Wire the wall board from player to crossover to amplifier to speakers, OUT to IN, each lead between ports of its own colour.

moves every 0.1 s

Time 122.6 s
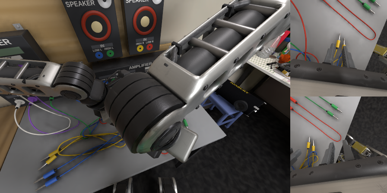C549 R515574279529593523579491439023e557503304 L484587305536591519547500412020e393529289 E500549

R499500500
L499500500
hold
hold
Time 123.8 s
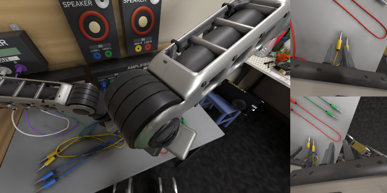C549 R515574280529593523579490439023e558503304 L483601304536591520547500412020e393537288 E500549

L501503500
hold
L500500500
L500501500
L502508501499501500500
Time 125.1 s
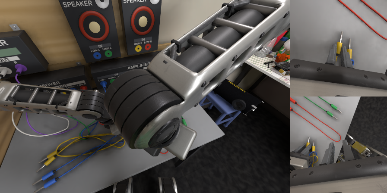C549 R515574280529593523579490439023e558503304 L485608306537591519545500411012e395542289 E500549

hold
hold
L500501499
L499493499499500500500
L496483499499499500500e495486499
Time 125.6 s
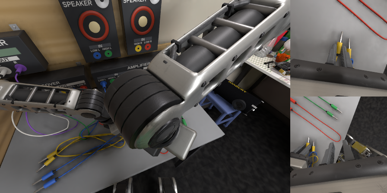C549 R515574280529593523579490439023e558503304 L485606305537591518545499411012e395541289 E500549

R500499500 L488471503498496500500
R499500501 L481463507496493499500
R492506503501500500500 L476463511494490498500
R485513506502501499500 L472468515493488497500
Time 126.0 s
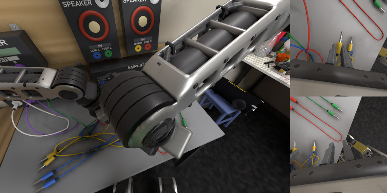C549 R512575281529593523579491439023e556504304 L476591309537592516556493417012e388532283 E500549

R476519515505505498500 L469473518493487496500
R470524524508508497500 L467475520494487496500
R468527528508512499500 L465477521495489497500
R469528529507514501500 L466479520496492498500
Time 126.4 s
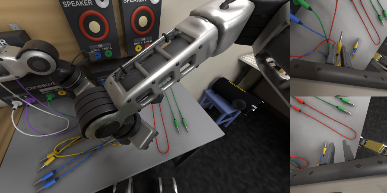C549 R500586291535589528569495428023e542509305 L461581317539591515568482429012e380528272 E500549

R471532528504513504500 L473484516497496499500
R473535524501510506500 L481489511
R481531516499506505500 L490494506500499500500
R489524508
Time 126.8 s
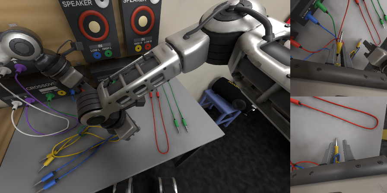C549 R490599300534591524559500419023e535519305 L454576321539591515570480432012e377527268 E500549

R495513503
R498504501500500501500
hold
hold
hold
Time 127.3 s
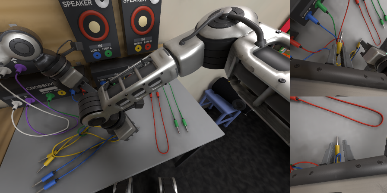C549 R489601300533591524559500419023e534521305 L454576321539591515570481432012e377527268 E500549

hold
hold
hold
hold
hold
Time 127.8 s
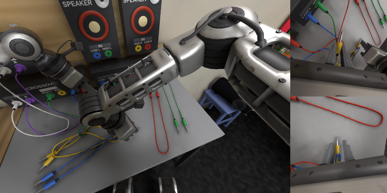C549 R489601300533591524559500419023e534521305 L454576321539591515570481432012e377527268 E500549

R498504503499508502497 L500500499499500499500
R495508505498515503497 L500500499498500498500
R495513504498514504500 L500500500497500497500
R497516501498510504500 L500500500497500497500
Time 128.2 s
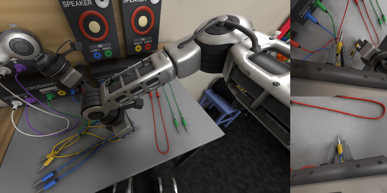C549 R488604302533593517546500411020e535525306 L454576321542590512570477432012e377527267 E500549

R498512500e499507500 L500500500498500498500
R496507500500502501500e496503499 L500500500498500498500
R493503499e493501498 L500500500
R492501497 L500500500499500499500
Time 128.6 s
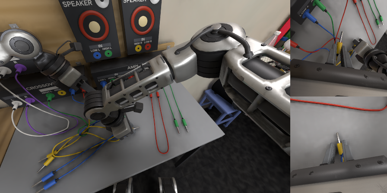C549 R486608301531594515541501409020e534527305 L454577321544589510569473433012e377527267 E500549

R495500496
R499501497500500500480
R501501498
hold
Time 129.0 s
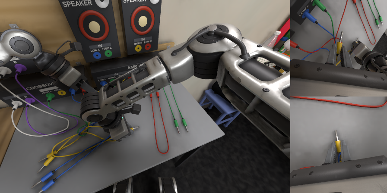C549 R485608300531594515541501409012e532527305 L455577321545589509569472433012e377528267 E500549

hold
R501499500499499500500
R503491503500496500500 L496500499501497500500
R506480507500491500500 L490500498501493501500
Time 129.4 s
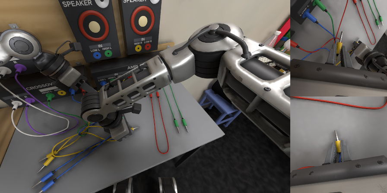C549 R485607300531594515544500410012e533526305 L454577321545589511570473434012e376528266 E500549

R509468512501481499500 L484500497501488502500
R510462516501471498500 L479500497502484503500
R508462519501466498500e522468500 L477500495502483503500
R504466522502466498500 L476500495502482504500
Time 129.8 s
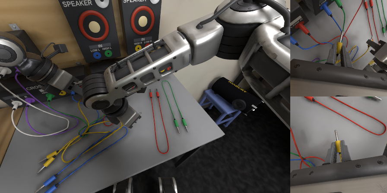C549 R489592307524593527574500433012e542515306 L445577320538590522583477450012e373528257 E500549

R499471524502466499500 L476500496501482504500
R496475525502466499500 L476500496501483504500
R492480527502466499500 L476501495501483504500
R489485530502466499500e518493499 L477501495501482504500
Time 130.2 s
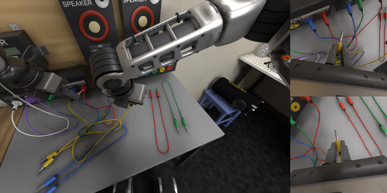C549 R488581318509592539598500478012e551508306 L435577318525591532595483473012e370528249 E500549

R485493535502466500500e514498500 L477502496501482504500
R483502539503467500500 L478503497501482504500
R482516541503473500500 L479505497501483504500
R482525541503479501500 L479506497501483505500
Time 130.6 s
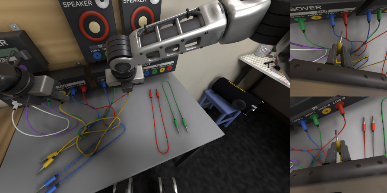C549 R481582334490590541597500524012e555511307 L425578316510592539599489500012e370528243 E500549

R485525532502488501500 L481508499502483506500
R491520520501495500500 L483511500502483506500
R496511509 L484516502502483506500
R498504503 L484519505503484506500
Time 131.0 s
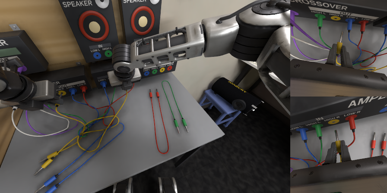C549 R476590344485590542594500535012e552519308 L418583316492591542597497525012e370529244 E500549

L488520510502490504500
L492517513500496502500
L496510509500499500500
hold
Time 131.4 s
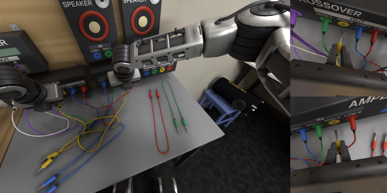C549 R476590344485590542594500535012e552519308 L414590320485590542594500534012e370530248 E500549

hold
hold
hold
hold
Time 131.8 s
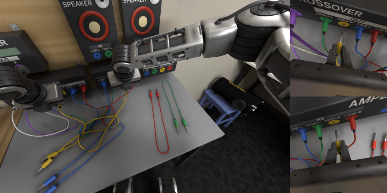C549 R476590344485590542594500535012e552519308 L414590320485589542594500534012e370530248 E500549

R499499505 L498499505498500499500
R497499510 L496499511496500499500
R497500510499500501500 L496499511e502496511
R497500508 L497500508499500500500
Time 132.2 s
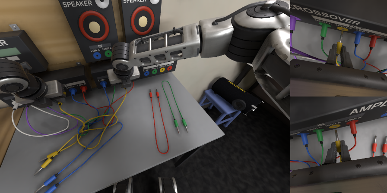C549 R475590347484590541594500535012e551520308 L412590324486591539594500534012e371530251 E500549

R498500507 L498500507
R497501506 L498500506
R498500504 L498499505
hold
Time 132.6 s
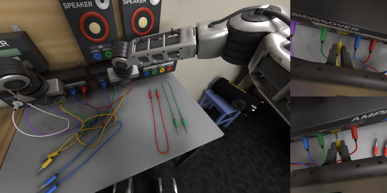C549 R474591350484590541594501535012e550521308 L412590326486591538594500535012e371530252 E500549

L500500501500500500500
hold
hold
R500500502 L499500502
R500500503 L498500505
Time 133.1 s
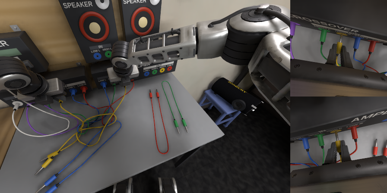C549 R474591350484590541594501535012e549521308 L411590326486591538594500535012e371530252 E500549

R499499503 L497499509
R499499504 L496499512501500500500
R498499508 L494499515
R497499512501500500500 L493498516502500501500
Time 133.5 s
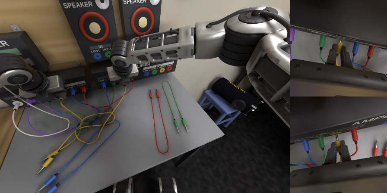C549 R474591352484590540594501535012e548522308 L410590330486592538594500535012e372530255 E500549

R496498516502500500500 L492498517
R495497521 L492498518
R494497525503501501500 L492497517
R494496529 L492497518504500501500
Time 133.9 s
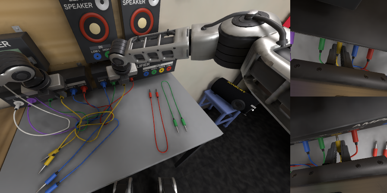C549 R473591354486591539594500535012e546523310 L409590333486592537594501535012e372530258 E500549

R493496531 L492497518
R498504504499500500500 L498504504499500500500 B500500500
R498504505500500500500
hold
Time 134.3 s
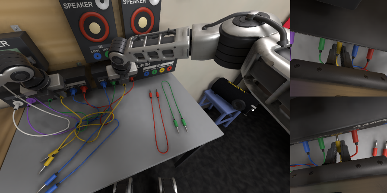C549 R473591353486592538594500535012e546523308 L409590332486592537594501535012e372530256 E500549

R498504504
hold
hold
R499504504502500501500 L497505506500500499500
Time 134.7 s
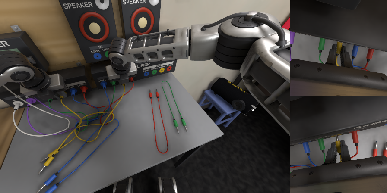C549 R473591353486591539594500535012e546524309 L409590332485592537594501535012e372530257 E500549

R499504503504500502500 L497505506501500499500
R499503504503500502500 L497505506
R499502505
R498501508
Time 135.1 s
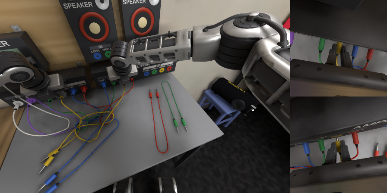C549 R473591354484589542594501535012e547524309 L409590332486592538594500535012e372530256 E500549

R498501510501500500500
R497501513
R497500516
R497500517e493499499
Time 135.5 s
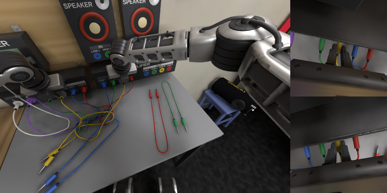C549 R472591357484589542594501535012e546525309 L409590332486592538594500535012e372530256 E500549

R497499516
R498499516
R498499518503500501500
hold
hold
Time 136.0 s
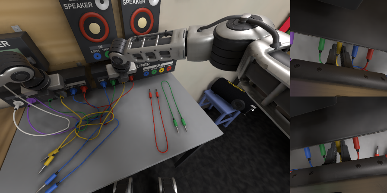C549 R471591357484590541594500535012e544524309 L409590333486592538594500535012e372530257 E500549

R498501511 L498504505
R499504505502500500500 L498504504
R499504503
R499504502501500500511 L498504503500500500511
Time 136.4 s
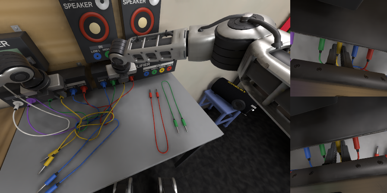C549 R472591357485589542594500535012e545524308 L409590332486592538594500535012e372530256 E500549

hold
R500504503
hold
R501502502 L501499500
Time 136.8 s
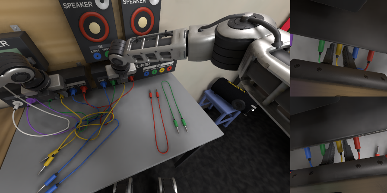C549 R471591356485589542594500535023e545524308 L409591332486592538594500535023e372530256 E500549

R502494498 L502491496
R505484493 L503481492
R509479489 L504477489
R516483490499500501500 L508478489
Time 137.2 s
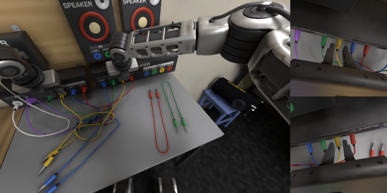C549 R475585353484589543594500535023e549520308 L411583329486591538594500535023e372529254 E500549

R531488491499501502500e535486499 L522478490
R547492491499502503500e550487496 L537478492499501500500
R555498493498503505500e559494492 L547485498499502501500
R555503496497503506500e560502488 L551495506500503501500
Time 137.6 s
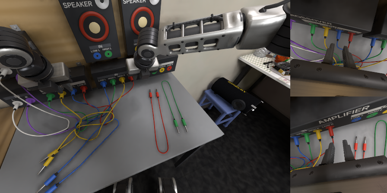C549 R495582350480589541595506532023e569516306 L427576327486592538594501533023e374527262 E500549

R555506498497504507500e557506484 L553502511500505501500
R554507497498505508500e556509479 L552505512500506501500
R554508497499504508500e554509474 L552506512500506501500e533498544
R555508498499504507500e551509470 L552506512501506501500e536498540
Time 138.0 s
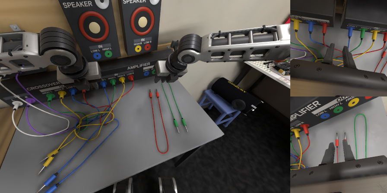C549 R518585349472587541595518526023e593519297 L450578332488591539597502525023e387526283 E500549

R555507499500504506500e546509467 L552505513502507500500e537500536
R553508499500503505500e540509466 L551506513502508500500
R542508500e527507474 L551506512502507500500
R529507501 L552506512502507499500
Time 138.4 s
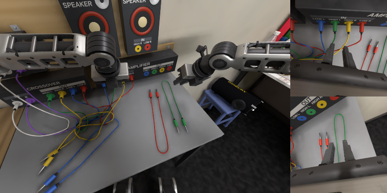C549 R538588348468585542594524522023e610522284 L472580337492590542599502515023e404527297 E500549

R514504501 L551508513502506499500
R505501501 L550511513503505499500
L548517513502504499500e543510515
L545523513502503499500e540511511
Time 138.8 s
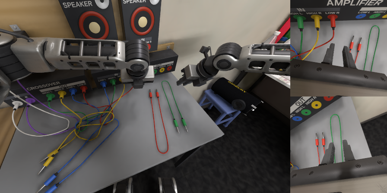C549 R541589348469585541595524522023e612523282 L494586343495589545600501508023e423531306 E500549

R499500500 L539531512e536516507
L531537511501500499500e531522503
L520534509e523518501
L511526506
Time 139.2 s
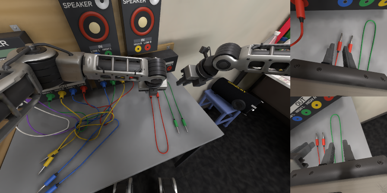C549 R541589348469585541595524522023e612523282 L506600347496589546600500507023e438538308 E500549

L504514503
R500499500
hold
hold
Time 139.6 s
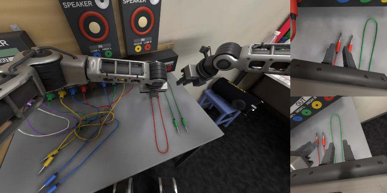C549 R541588348469585541595524522023e612523282 L506602348497588546600500507023e439540308 E500549

L500508500
L500515501
L500515501501501500500
L500511501
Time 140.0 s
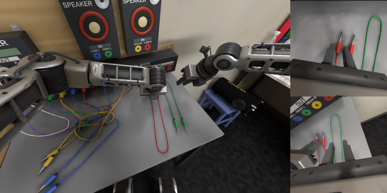C549 R541588348469585541595524522023e612523282 L506608348497588547600500507023e440542307 E500549

L500507500
L500503500
L500502500
L500502500500500500477
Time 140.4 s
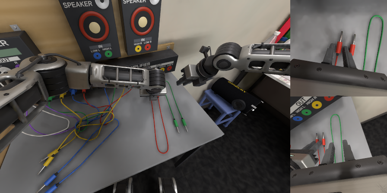C549 R541588348469585542595524522023e612523282 L506609348497588548600500507019e440543307 E500549

hold
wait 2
L500501500
L499493497
L496483494500499499500
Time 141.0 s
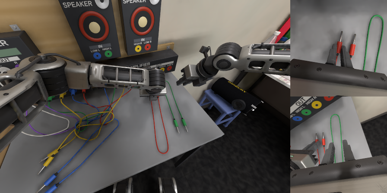C549 R541588348469585541595524522023e612523282 L506608347497588547600500507012e439543307 E500549

L491469491500498498500
R499499500 L487460490501498497500e479477501
R495496498 L482456491502497495500
R489493495500501499500 L478457493501496493500
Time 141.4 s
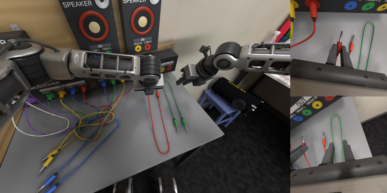C549 R540588348469585541595524522023e612523282 L501592344500587549599495510012e430535307 E500549

R479500493501503496500 L474459495500495493500
R470510493502505492500 L472460498500495493500
R467516494502507490500 L471462499500496494500
R468518496502508489500e458500533 L472464499500498496500e470482488
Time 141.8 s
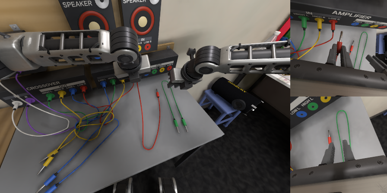C549 R528590345480587545598514516023e602522291 L489574342506587549597484516012e415528303 E500549

R470521499501508489500 L478471499500499498500
R472523502500507491500 L484480499
R480521505500504495500 L492491499499500500500
R488515507
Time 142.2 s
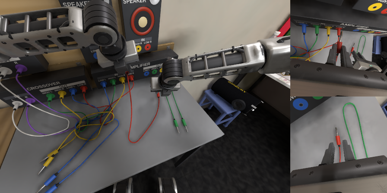C549 R517600346496588547600501507023e584526302 L482565341507587549597482517012e408524299 E500549

R495508505
R498502502500500500500 L500500500
R500500500
hold
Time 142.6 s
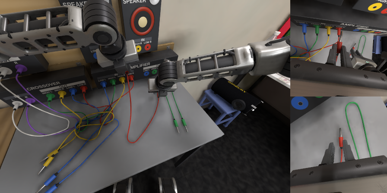C549 R516602347497588547600500506023e582527303 L482565341507587549597482517012e407524299 E500549

hold
R501500500500502500500
R501500500500504500500
R501500500500507500500
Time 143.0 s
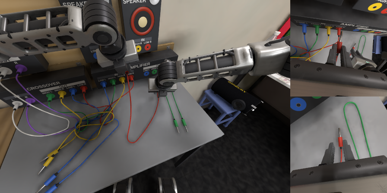C549 R516602347499588547600500502023e582527303 L482565341507587549597482517012e407524299 E500549

R502500500500508500500
R503500500500507499500
R502501500500505499500
R501509502500503500500e495502502
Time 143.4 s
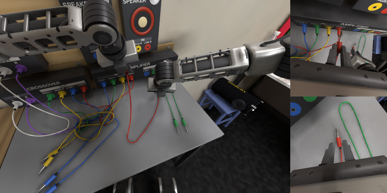C549 R517602348504588547600500493023e580528304 L482565341507587549597482517012e407524299 E500549

R500516503
R500516503
R500513502
R501508502
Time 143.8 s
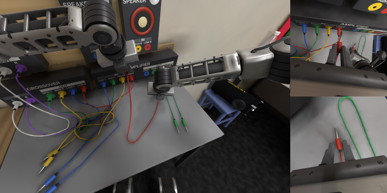C549 R517609349504588547600500492023e578531305 L482565341507587549597482517012e407524299 E500549

hold
R500501501500500500477
hold
hold
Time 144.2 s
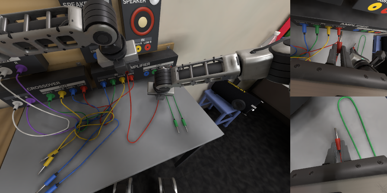C549 R517609349504588547600500492012e578531305 L482565341507587549597482517012e407524299 E500549

hold
R500500500
R500494496
R502485493500498500500 L501499501
R507472493500493500500 L503494504
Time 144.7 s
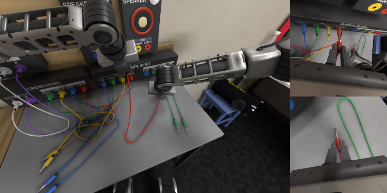C549 R518604347503588547600500495012e580530304 L482565342507587549597482517012e408524299 E500549

R513465497500489500500e525476489 L507489509500499500500
R519469506500486500500e528478486 L518488515499496500500
R522477514500485500500e526483485 L529490519499494500500
R524483521500485500500e524489485 L535493521500492500500
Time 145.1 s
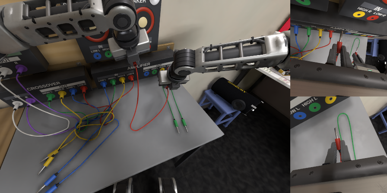C549 R526592350493588547599500516012e591521298 L491560349504588548596483524012e417521303 E500549

R525487525500485500500 L535495522501491500500
R525490529500486500500 L534496523501492500500
R525494532500489500500 L532497524501494500500
R518501527500493500500 L523498521501496500500
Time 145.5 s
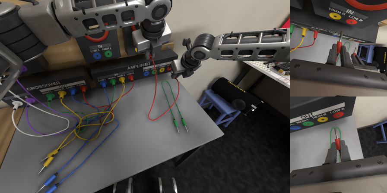C549 R537588363484588544594500533012e598520294 L505559358498587549592483534012e437520308 E500549

R510507519 L514499517
R503506510 L506500510501500500500
hold
hold
